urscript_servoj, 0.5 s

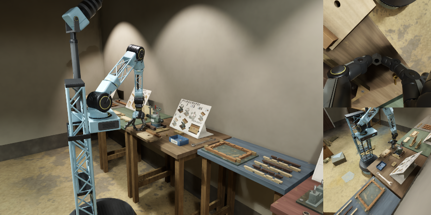R joints -27 44 18 121 -31 20 -81, 450 368 865, -4 2 -100, -86 50 5, 17, tips 0 -22 176, 30 121 159, 0 18 178, -30 119 162. Torso joints 592. Base. Camera -163 -1633 1564, 38 89 -23, 92 -39 -1
servoj([-0.4681, 0.7700, 0.3144, 2.1124, -0.5344, 0.3515, -1.4055])
rq_move(226)
set_thumb([0.000, -0.022, 0.176])
set_index([0.030, 0.121, 0.159])
set_middle([0.000, 0.018, 0.178])
set_ring([-0.030, 0.119, 0.162])
set_torso([0.592])
set_base([0.000, 0.000, 0.0000])

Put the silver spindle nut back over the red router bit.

servoj([-0.4540, 0.7510, 0.3321, 2.1178, -0.5254, 0.3695, -1.4132])
rq_move(252)
set_thumb([0.000, -0.012, 0.173])
set_index([0.030, 0.106, 0.170])
set_middle([0.000, 0.005, 0.173])
set_ring([-0.030, 0.109, 0.169])
set_base([0.000, 0.000, -0.0002])
